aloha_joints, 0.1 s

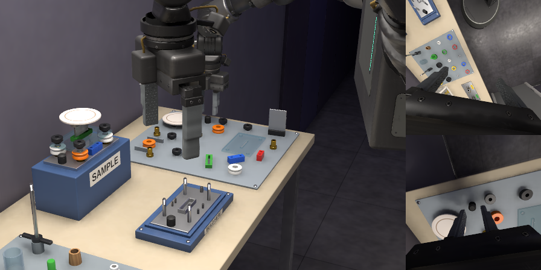R joints 83 55 -124 56 -54 18 24, 503 -621 44, 0 1 -100, -96 27 0, 34. L joints 147 47 -133 123 -74 32 -166, 420 359 400, 0 0 -100, -61 79 0, 110. Torso joints 895. Camera 267 1093 728, 13 -90 -41, -99 -15 1
[2.568, 0.827, -2.314, 2.144, -1.286, 0.554, -2.902, 1.00, 1.449, 0.961, -2.160, 0.978, -0.935, 0.309, 0.412, 0.31, 0.895]

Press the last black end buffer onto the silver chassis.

[2.568, 0.827, -2.314, 2.145, -1.286, 0.554, -2.902, 1.00, 1.443, 0.959, -2.161, 0.968, -0.929, 0.310, 0.409, 0.31, 0.895]
